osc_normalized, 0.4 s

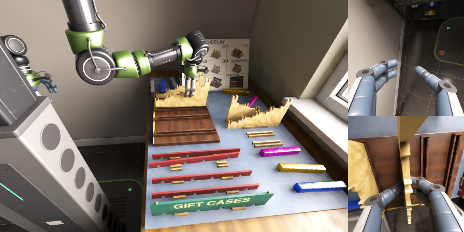R 239 -514 125, -11 4 -99, -99 0 11, 2, tips 0 -9 144, 12 10 146, -12 10 146. L 303 140 111, 42 -11 -90, -91 -2 -42, 36, tips 0 27 146, 12 -26 147, -12 -26 147. Base. Camera -401 -386 523, 77 -7 -64, -9 -100 1

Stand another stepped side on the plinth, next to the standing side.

[-0.003, -0.013, -0.063, 0.000, 0.000, 0.000, 1.00, 0.000, 0.000, 0.000, 0.000, 0.000, 0.000, 0.000, 0.000, 0.000, 0.000, 0.000, 0.000, 0.000, 0.000, 0.000, 0.43, 0.000, 0.000, 0.000, 0.000, 0.000, 0.000, 0.000, 0.000, 0.000, 0.000, 0.000, 0.000]
